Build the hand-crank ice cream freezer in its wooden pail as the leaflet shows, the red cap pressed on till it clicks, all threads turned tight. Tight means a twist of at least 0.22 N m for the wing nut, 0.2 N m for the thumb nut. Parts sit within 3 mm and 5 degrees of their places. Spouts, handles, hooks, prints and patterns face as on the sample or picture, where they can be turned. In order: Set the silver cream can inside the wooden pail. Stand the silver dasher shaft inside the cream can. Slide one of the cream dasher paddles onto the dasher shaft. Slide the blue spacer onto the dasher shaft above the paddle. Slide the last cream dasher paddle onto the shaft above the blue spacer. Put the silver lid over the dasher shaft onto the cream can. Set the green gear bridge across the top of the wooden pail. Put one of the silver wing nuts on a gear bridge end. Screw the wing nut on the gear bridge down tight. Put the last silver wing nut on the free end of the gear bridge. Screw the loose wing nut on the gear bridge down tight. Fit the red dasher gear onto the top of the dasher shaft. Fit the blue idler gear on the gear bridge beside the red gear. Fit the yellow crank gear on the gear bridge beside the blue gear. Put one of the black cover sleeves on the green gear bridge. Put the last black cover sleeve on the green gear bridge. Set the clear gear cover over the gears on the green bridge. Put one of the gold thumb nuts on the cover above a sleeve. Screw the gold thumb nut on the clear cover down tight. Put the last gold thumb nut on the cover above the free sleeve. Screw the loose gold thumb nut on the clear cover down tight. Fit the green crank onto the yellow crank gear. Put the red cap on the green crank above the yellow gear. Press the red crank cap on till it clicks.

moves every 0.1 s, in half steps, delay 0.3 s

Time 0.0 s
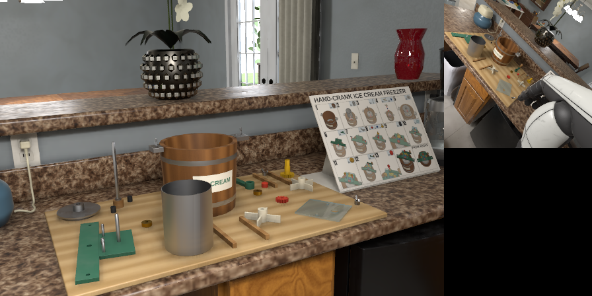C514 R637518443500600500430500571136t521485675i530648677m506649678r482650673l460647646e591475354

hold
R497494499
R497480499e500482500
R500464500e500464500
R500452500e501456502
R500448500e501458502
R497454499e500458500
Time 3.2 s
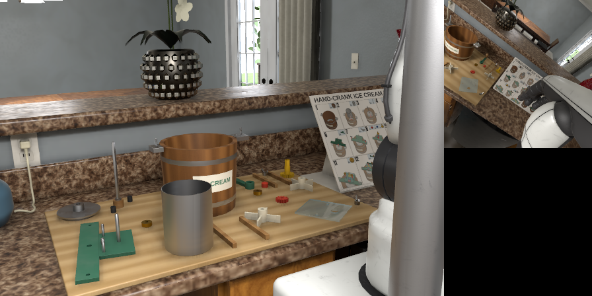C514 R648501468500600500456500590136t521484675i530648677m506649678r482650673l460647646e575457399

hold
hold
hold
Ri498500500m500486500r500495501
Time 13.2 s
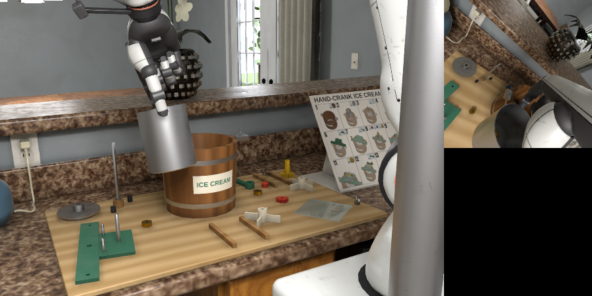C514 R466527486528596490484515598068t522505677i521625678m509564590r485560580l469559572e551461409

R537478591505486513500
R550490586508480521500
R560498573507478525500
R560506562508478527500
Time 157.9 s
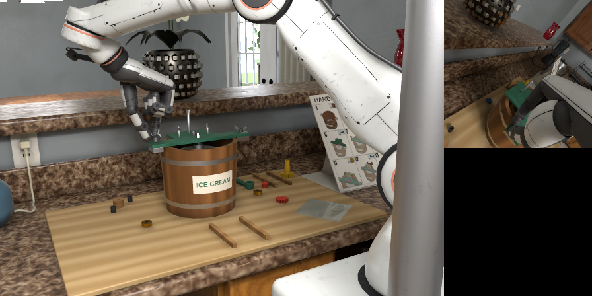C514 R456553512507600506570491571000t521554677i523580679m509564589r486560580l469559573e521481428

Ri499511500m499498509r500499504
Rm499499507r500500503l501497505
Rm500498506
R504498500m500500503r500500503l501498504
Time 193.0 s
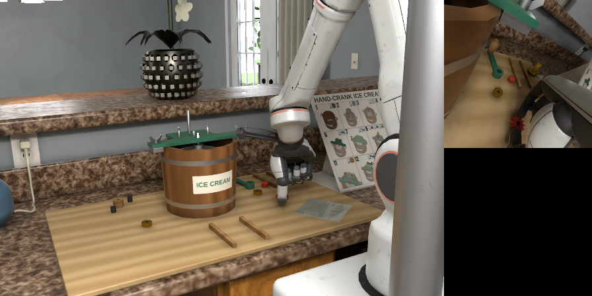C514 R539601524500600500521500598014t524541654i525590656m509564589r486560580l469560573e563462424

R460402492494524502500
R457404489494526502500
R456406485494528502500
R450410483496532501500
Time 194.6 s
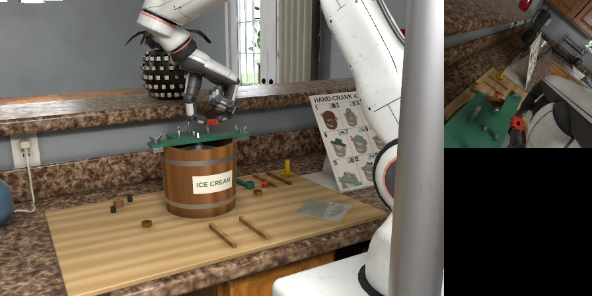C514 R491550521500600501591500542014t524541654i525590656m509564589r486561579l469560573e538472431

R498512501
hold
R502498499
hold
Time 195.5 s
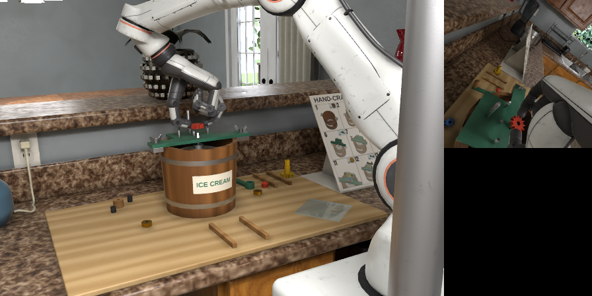C514 R485554522500600500594500533014t524541654i525590656m509564589r486561579l469560573e532477436

R504508499
R504510499
R504510499
R504508499
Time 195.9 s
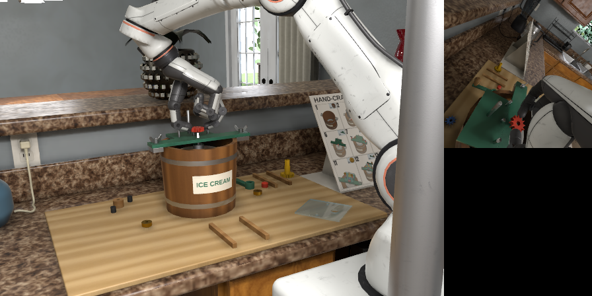C514 R485556522498600499595503531014t524541654i525590656m509564589r486561579l469560573e532477436

R502508499
R502510499
R504510499
hold
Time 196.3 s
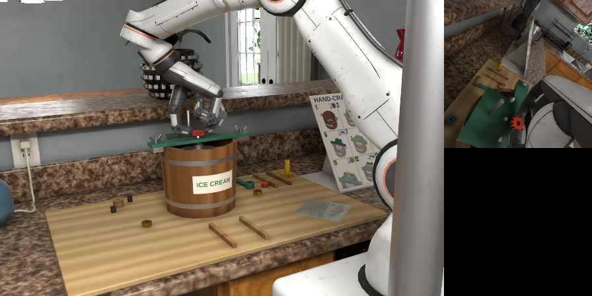C514 R485559522498600499595503531014t524541654i525590656m509564589r486561579l469560573e532478436

R502498499
hold
hold
hold
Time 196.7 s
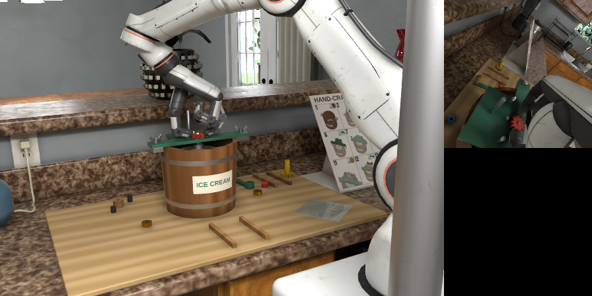C514 R485560522498600499595502532014t524541654i525590656m509564589r486561579l469560573e531478437

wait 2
Rt500504498i500496499
Rt500501500i500499500
Rt500499500i500501500
Rt500498500i500502500
Rt500498500i500502500
Rt500497500i500503500
Rt500495500i499506500m500499505r500498503l501498503
Rt500497500i499507501m500499508r500496505l500498504
Ri499506501m500499508r500497508l501497508
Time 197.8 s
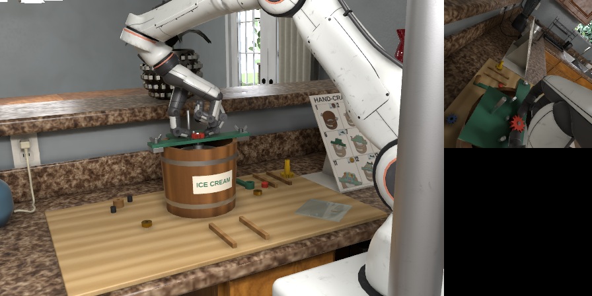C514 R485560522498600499595503532018t524538655i525592656m509564589r486561579l469560573e531478437

Ri499505501m500500509l500499505
Rm500499508l500500504
R504498499m500499506r500500503l500500502
Rr500500503l501500502
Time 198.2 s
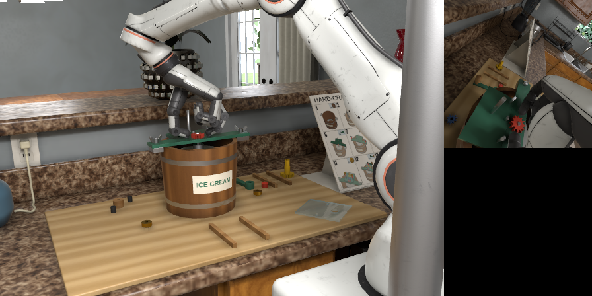C514 R485559522498600499595502532024t524535655i524598656m509563599r486557587l469556580e531478437

Rm500500501r500500503l501500502
Ri500500501m500500501r500500503l501500502
Rr500500503
Ri500499501l500499501
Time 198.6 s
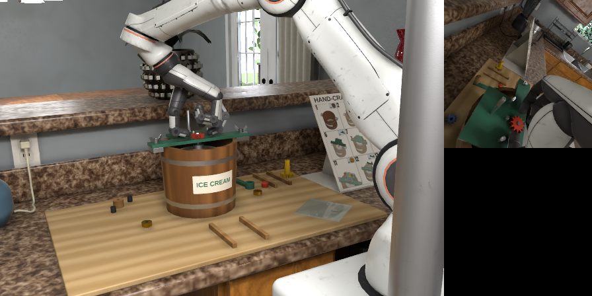C514 R485559522498600499595502532024t524535655i523600656m509562605r486557592l470557583e531478437

R504494499l500499501
R504482499i500499501
R503466501501496502500i500499500
R504452505501488502500
R505450509501480504500i500499499
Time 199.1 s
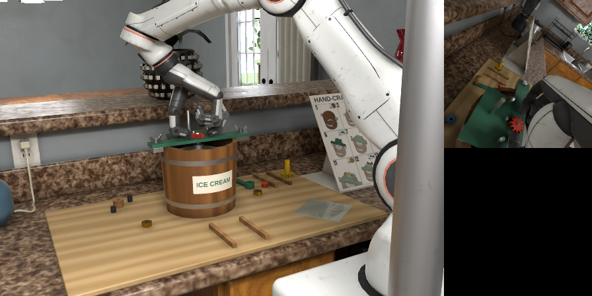C514 R485557522497600499595503532024t524535655i524599657m509561605r486557594l469556584e532478436

R505464513502472506500
R506476515502466506500
R506480517504466505500
R506480517504466505500
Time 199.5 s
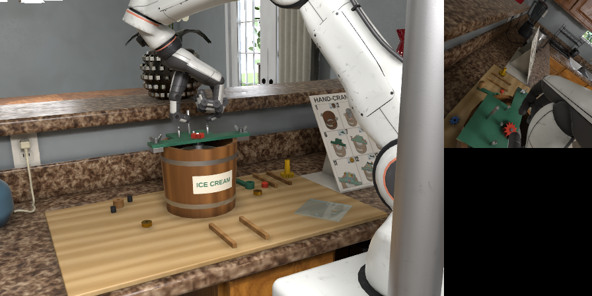C514 R485548524495600499587505548023t524535655i524598656m509561605r486557594l469555584e536473433

R506482517502464506500
R505482518502464506500
R505484519502464506500
R506484521503464507500
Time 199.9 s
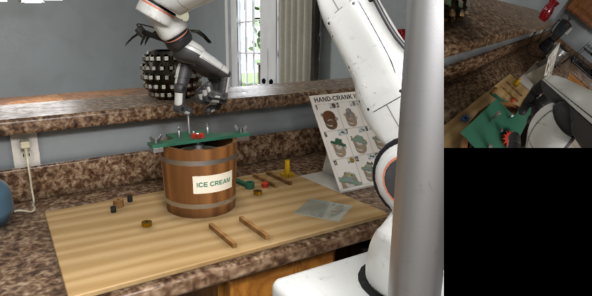C514 R486545528492600499573507568023t524535655i524598656m509561605r486557594l469555584e543469429

R506486521503464507500
R506488521500464506500
R502492523500464506500
R503494525501466508500
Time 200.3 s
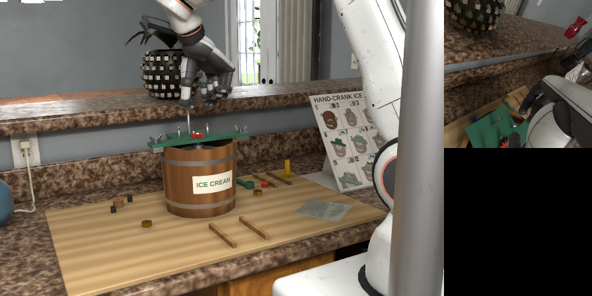C514 R486542533489599497552509585023t524535655i524598656m509561605r486557594l469555584e549465426

R503494525501466508500
R503496525500464506500
R503500525498464507500
R502502527498464507500
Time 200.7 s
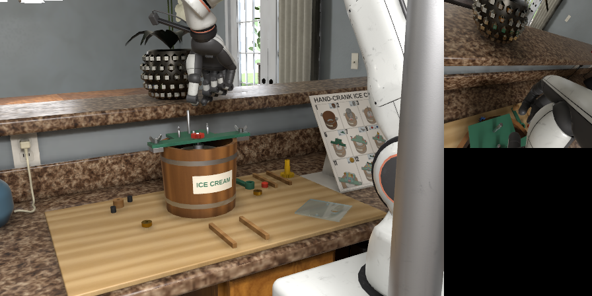C514 R486541538486599492526511596023t524535655i524598656m509561605r486557594l469555584e552465426

R502504527498464507500
R501506525498466507500
R501508525498466507500
R499512526498466507500
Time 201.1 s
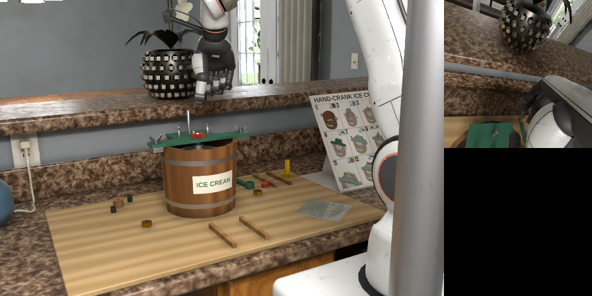C514 R486542544486598486494514599023t524535655i524598656m509561605r486557594l469555584e554466430

R499514526497464508500
R497518527497464508500
R497520527496464506500
R499524524498464505500
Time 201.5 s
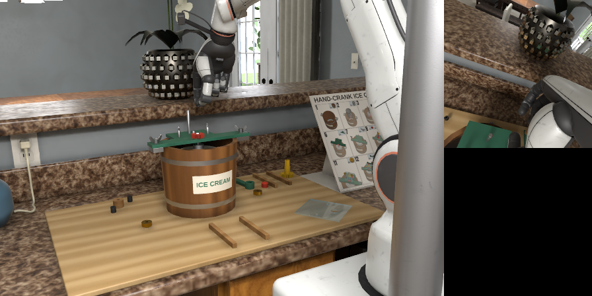C514 R485545550487597479467515593023t524535655i524598656m509561605r486557594l469555584e554470438

R496528523498466505500
R496530523496466506500
R493534522496466506500
R495540519498464507500
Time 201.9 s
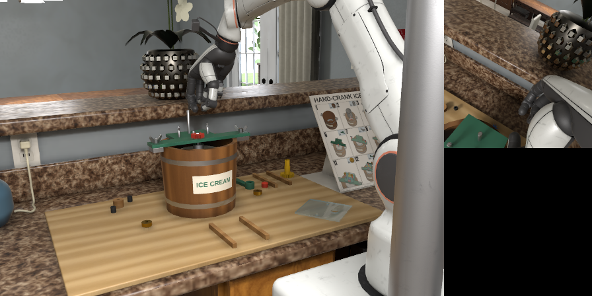C514 R485550555490596475445516582023t524535655i524598656m509561605r486557594l469555584e552477450

R493544516498464507500
R491548514498464507500
R487556511498466507500
R487566505500466506500
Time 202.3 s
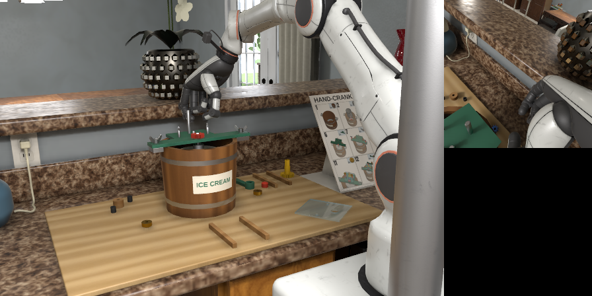C514 R483560559495595470422515561023t524535655i524598656m509561605r486557594l469555584e550490463

R484572498503466507500
R479578491504466511500
R477584485503466514500
R478586483502468512500
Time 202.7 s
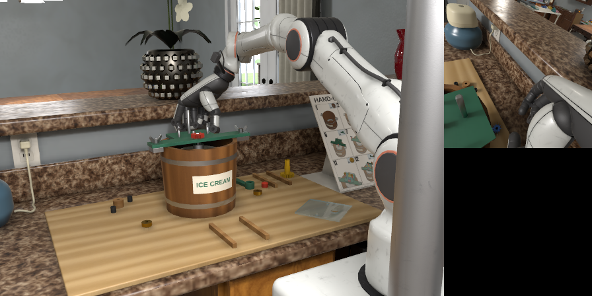C514 R480573561498595470409511541023t524535655i524598656m509561605r486557594l469555584e547505473

R480580482502474512500
R485570482502480510500
R494548490502490506500
R499526496
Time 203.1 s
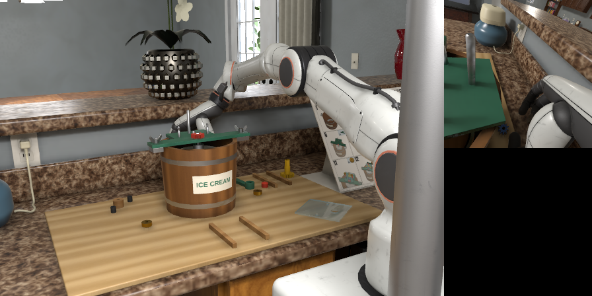C514 R475592557497596472402502518023t524535655i524598656m509561605r486557594l469555584e545518477

R501510497
R502502499500500500500
hold
hold
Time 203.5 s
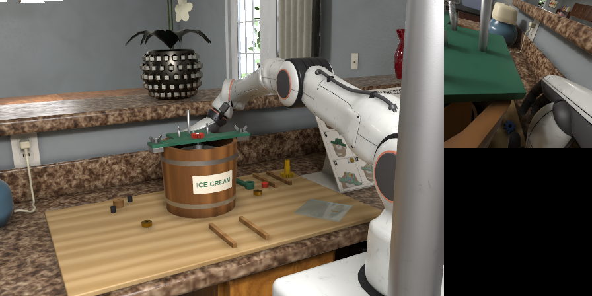C514 R474599556496596472401500513023t524535655i524598656m509561605r486557594l469555584e544521478

R500500496
R500502494
R498504490
R500504489
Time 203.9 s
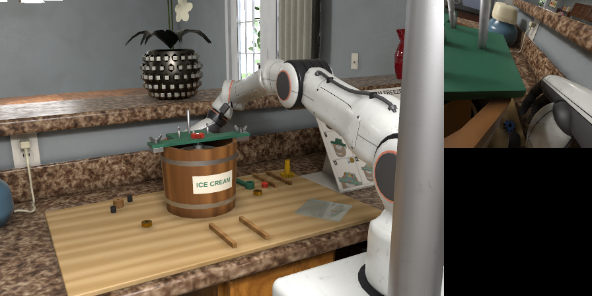C514 R473599556496596472401500513023t524535655i524598656m509561605r486557594l469555584e544522478

R500506489
R499506492
R500508494
R500508494
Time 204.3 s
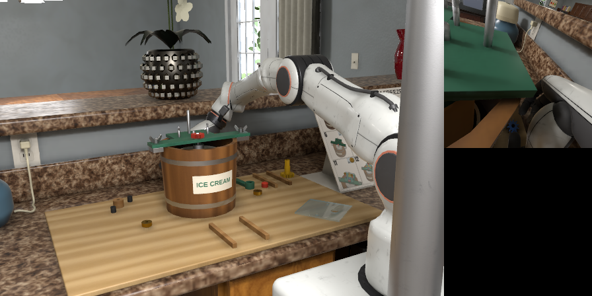C514 R473601555496596472401500513023t524535655i524598656m509561605r486557594l469555584e544519478

R499508492
R500508494
R501508497
R502510499
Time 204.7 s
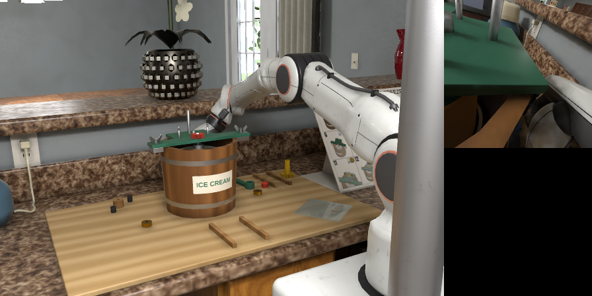C514 R473603553496596472401500513023t524535655i524598656m509561605r486557594l469555584e544519477

R502508499
R501508497
R501508497
R501498497
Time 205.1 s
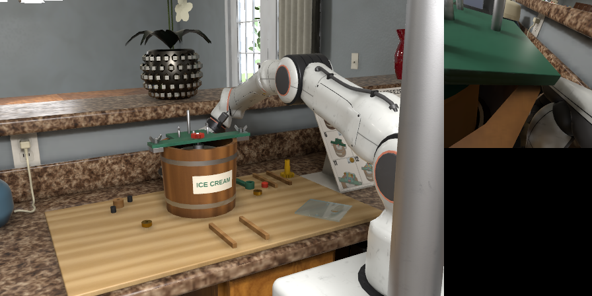C514 R473605553496596472401500513023t524535655i524598656m509561605r486557594l469555584e543520477

Rt499501501
hold
hold
hold
hold
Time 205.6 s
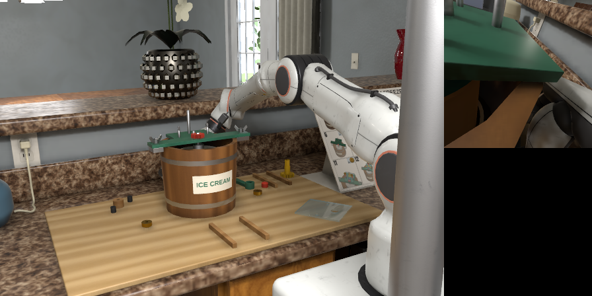C514 R473605553496596472401500513022t524536655i524598656m509561605r486557594l469555584e543520477

Rt500503500i500497500
Rt501505500i501495500
hold
Ri500495500
Ri500495500
Rt500501500
Rt500502500i501495500
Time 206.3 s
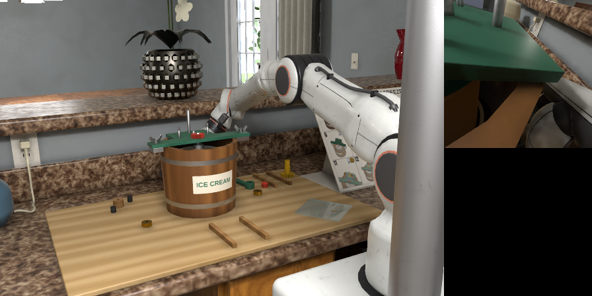C514 R473606553496596472401500513015t525541655i525593656m509561605r486557594l469555584e543520477

Rt500503500i501495500
Rt499500500i500499500
Rt500502499i500498499m500500499r500500499
R502500499t500505498i500496497m500500496r500500496l501501497
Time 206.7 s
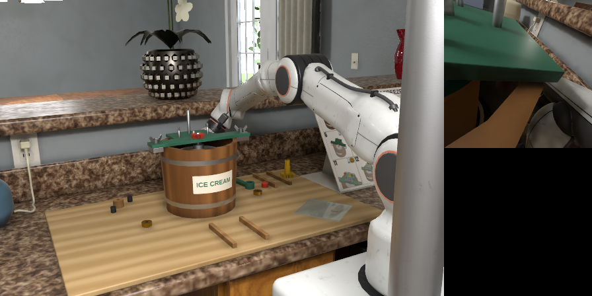C514 R473606553496596472401500513011t525542655i525588657m509561605r486557594l469555584e543520477

R502502499t501507497i501493496m500500495l501501496
Ri501494497m500500495r500500496
R501500497t500507498i501493498m500500495r500500496l501501496
R501500497m500500496r500500496
